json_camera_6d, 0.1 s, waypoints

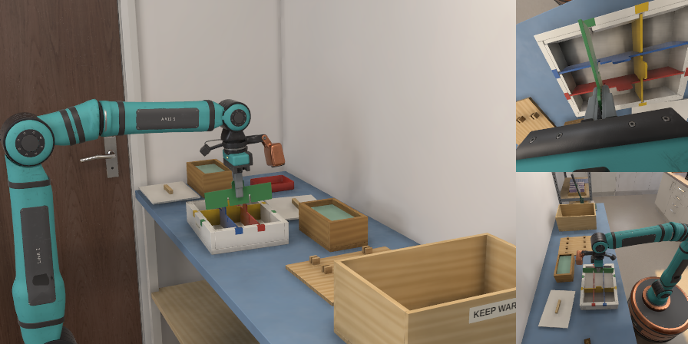R -55 59 2043, 7 96 26, -31 -23 92, 3. Base. Camera 703, -3 -97 -25
{"arm": {"position": [-0.055, 0.059, 2.043], "rotation": [-0.948, 0.146, -0.282, -0.310, -0.227, 0.923], "gripper": 0.003}, "base": [0.000, 0.000, 0.000]}

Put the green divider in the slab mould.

{"arm": {"position": [-0.056, 0.064, 2.047], "rotation": [-0.947, 0.145, -0.287, -0.314, -0.224, 0.922], "gripper": 0.000}, "base": [0.001, 0.000, 0.000]}
